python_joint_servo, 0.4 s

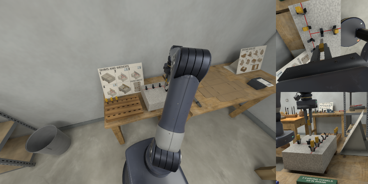R joints 30 36 66 1 78 54, 507 -253 222, 1 1 -100, -99 -10 -1, 15. Torso joints 494. Base. Camera 17 131 699, 65 -18 -74, -27 -96 0
arm.servo_j([0.521, 0.625, 1.146, 0.012, 1.369, 0.945])
arm.gripper.move(0.015)
torso.move(0.494)
base.move(0.000, 0.000, 0.000)

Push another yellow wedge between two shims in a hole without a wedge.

arm.servo_j([0.564, 0.660, 1.113, 0.005, 1.365, 1.002])
arm.gripper.move(0.000)
